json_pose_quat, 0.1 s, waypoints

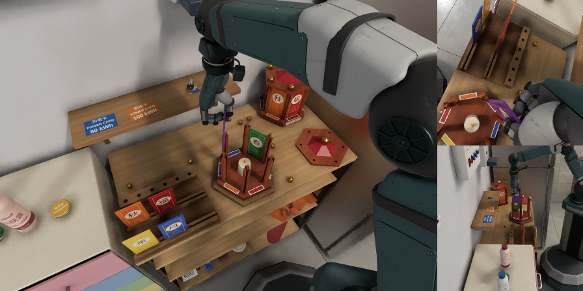R 375 -370 283, -58 -16 -80, 77 21 -60, 0, tips 20 60 114, 23 71 98, 5 73 104. Base. Camera 317 54 730, 13 -58 -80, -98 -20 -1
{"arm": {"position": [0.375, -0.370, 0.283], "rotation": [0.190, -0.575, -0.755, 0.253], "gripper": 0.000, "thumb": [0.020, 0.060, 0.114], "index": [0.023, 0.071, 0.098], "middle": [0.005, 0.073, 0.104]}, "base": [0.000, 0.000, 0.000]}

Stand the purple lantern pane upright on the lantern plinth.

{"arm": {"position": [0.375, -0.371, 0.272], "rotation": [0.191, -0.577, -0.753, 0.252], "thumb": [0.022, 0.069, 0.107], "index": [0.023, 0.070, 0.098], "middle": [0.005, 0.072, 0.104]}}
